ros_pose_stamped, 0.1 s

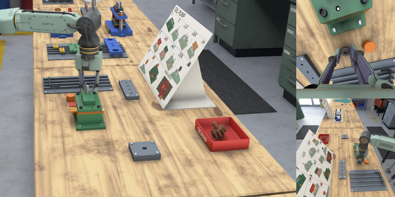R 692 169 27, 0 0 -100, -93 36 0, 26. Base. Camera 388 -1304 668, 31 86 -40, 95 -32 4
pose: {position: {x: 0.6921, y: 0.1685, z: 0.0265}, orientation: {x: -0.566, y: 0.824, z: 0.001, w: 0.002}}
gripper: {position: 0.0258}
base: {forward: 0.0000, left: 0.0000, turn_left: 0.000}

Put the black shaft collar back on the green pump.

pose: {position: {x: 0.6884, y: 0.1569, z: 0.0625}, orientation: {x: -0.555, y: 0.832, z: 0.001, w: 0.002}}
gripper: {position: 0.0000}
